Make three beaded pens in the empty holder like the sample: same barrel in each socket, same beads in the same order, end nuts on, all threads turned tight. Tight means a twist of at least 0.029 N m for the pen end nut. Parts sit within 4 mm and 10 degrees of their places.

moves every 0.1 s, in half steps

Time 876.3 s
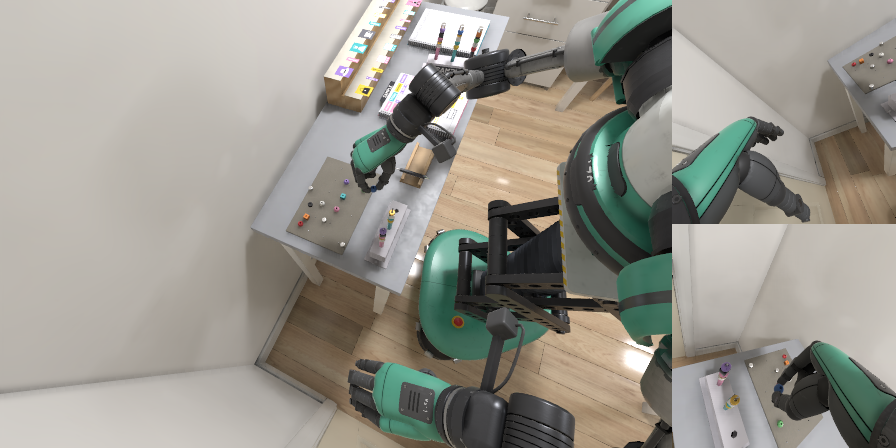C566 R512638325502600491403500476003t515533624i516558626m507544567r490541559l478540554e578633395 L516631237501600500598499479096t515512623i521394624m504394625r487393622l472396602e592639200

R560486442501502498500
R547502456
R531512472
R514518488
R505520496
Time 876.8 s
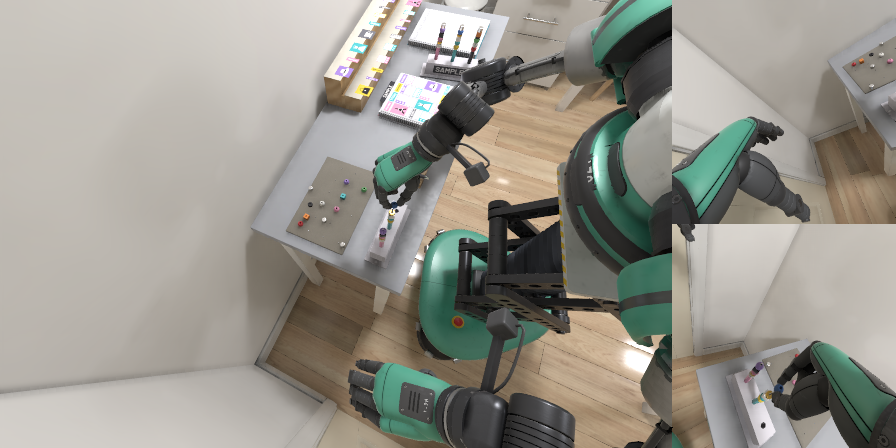C566 R520640317502600492403500477003t515533624i516558626m507544567r490541559l478540554e578636390 L516631237501600500598499479096t515512623i521394624m504394625r487393622l472396602e592639200

R500514500
hold
hold
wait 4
R498498499
hold
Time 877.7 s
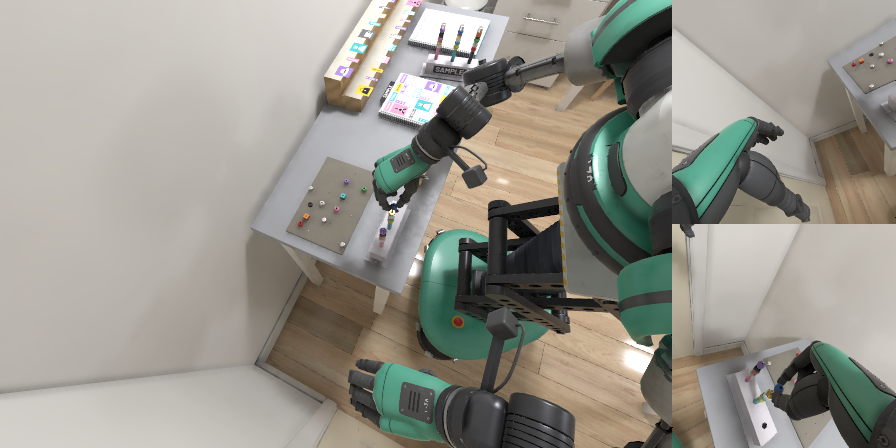C566 R520641317502600492403500477003t515533624i516558626m507544567r490541559l478540554e578636391 L516631237501600500598499479096t515512623i521394624m504394625r487393622l472396602e592639200

hold
hold
R501502503
R501506503
R502508501
R500508500
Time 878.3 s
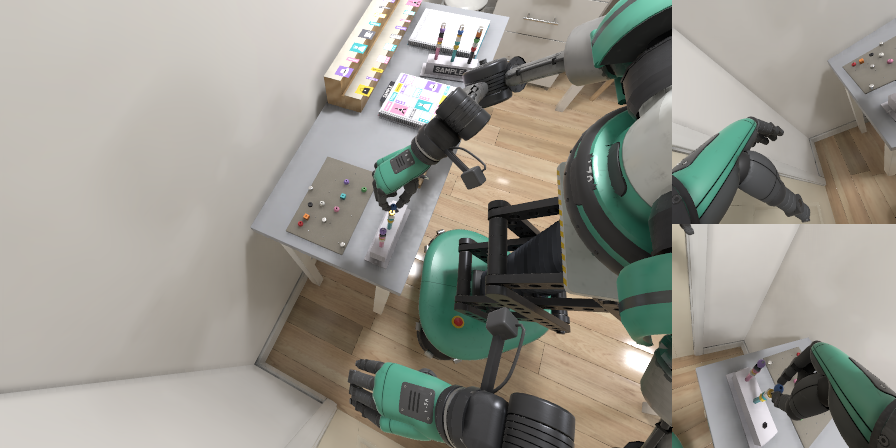C566 R520642317502600492403500477003t515533624i516558626m507544567r490541559l478540554e579637391 L516631237501600500598499479096t515512623i521394624m504394625r487393622l472396602e592639200

R500508500
R500508500
hold
hold
hold
R500510500
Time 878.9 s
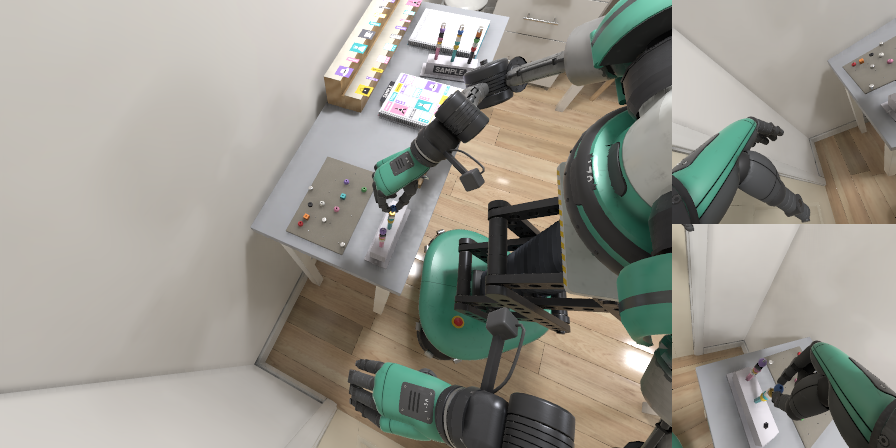C566 R520644317502600492403500477003t515533624i516558626m507544567r490541559l478540554e580637391 L516631237501600500598499479096t515512623i521394624m504394625r487393622l472396602e592639200

R500520500t500505499i501494499e508502510
R500518500t500502500i500498500
R499508502t500499500i500501500
R500502500t500499500
Rt500498499i500502499
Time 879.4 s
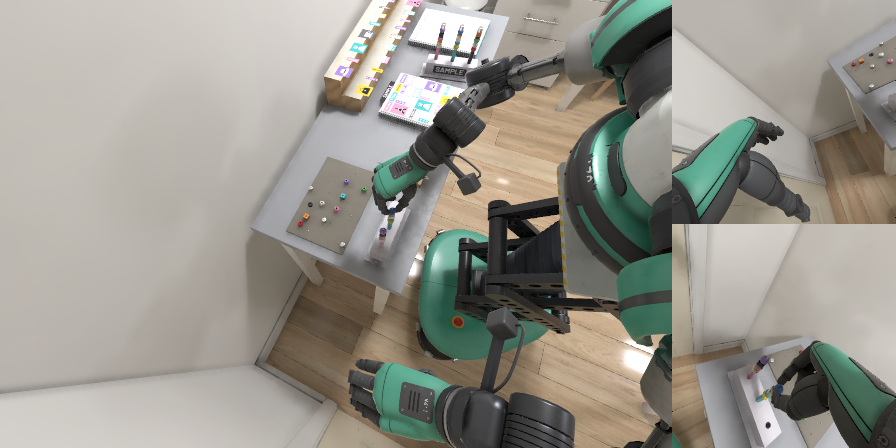C566 R520647317502600492403500477005t515532625i516559626m507544567r490541559l478540554e581638392 L516631237501600500598499479096t515512623i521394624m504394625r487393622l472396602e592639200

Rt500498500i500503500
Rt500495500i499507500m500500501r500500501l500500501
Ri499507500m500500502r500499503l500499502
R500494500t500498500i499504499m500501503r500498503l501499504
R500480500m500501503r500498503l501499504
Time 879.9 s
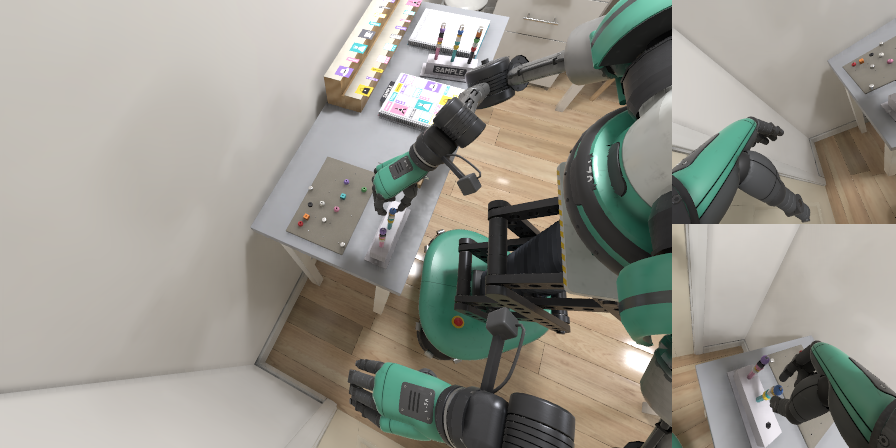C566 R520647317502600492403500477013t515527625i515566626m507544569r490540562l478540556e581637392 L516631237501600500598499479096t515512623i521394624m504394625r487393622l472396602e592639200

R501468505500498500500t500503500i500498500m500500502r500499503
R505470519500490493500i500498500m500500502
R507484535499482486500m499500502l500500501
R510506550498476480500r500501501
R511524556497474477500m500500502r500501501
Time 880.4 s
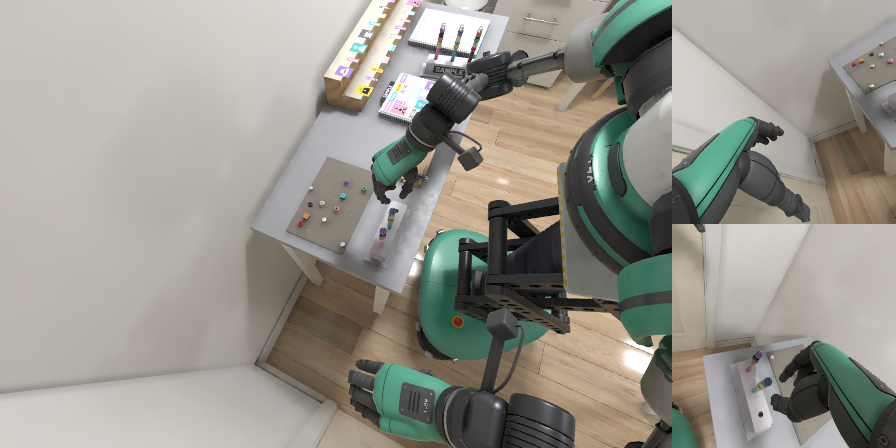C566 R522642323511599492406508467010t515530625i515564626m506545572r490539565l478539559e581635396 L516631237501600500598499479096t515512623i521394624m504394625r487393622l472396602e592639200

R512534558498472476500r500501501
R513534557498472476500
R513536557498470476500m500499501r500500501
R511536556498470476500
R510536557498472476500
